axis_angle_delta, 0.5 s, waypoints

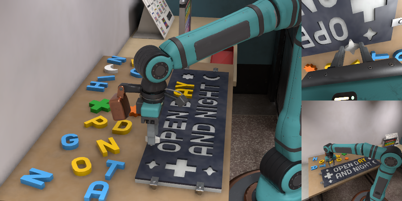R 517 259 72, 0 -1 -100, 8 100 -1, 41. Base. Camera 418 1253 718, 9 -88 -47, -99 -10 0

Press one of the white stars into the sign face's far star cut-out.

position: -0.4 6.4 -1.9; rotation: 0.87 0.16 -0.47 1.1; gripper: 3.1
base: 0.0 0.0 0.0
